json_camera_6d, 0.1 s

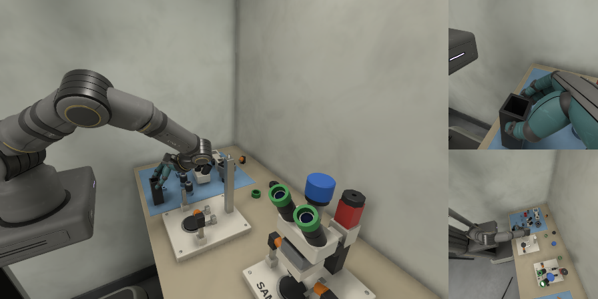R -231 113 721, -57 82 8, -45 -39 81, 28, tips 12 19 104, 18 60 105, 3 60 105. Base. Camera 1284, -1 -90 -44
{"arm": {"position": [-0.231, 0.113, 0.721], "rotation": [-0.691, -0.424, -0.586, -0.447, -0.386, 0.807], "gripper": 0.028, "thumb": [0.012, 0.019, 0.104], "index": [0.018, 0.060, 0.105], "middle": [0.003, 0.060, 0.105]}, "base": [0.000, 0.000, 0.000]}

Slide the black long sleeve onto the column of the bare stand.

{"arm": {"position": [-0.231, 0.081, 0.706], "rotation": [-0.733, -0.424, -0.532, -0.383, -0.389, 0.838], "gripper": 0.013, "thumb": [0.014, 0.039, 0.099], "index": [0.018, 0.046, 0.101], "middle": [0.004, 0.053, 0.103]}, "base": [0.000, 0.000, 0.000]}
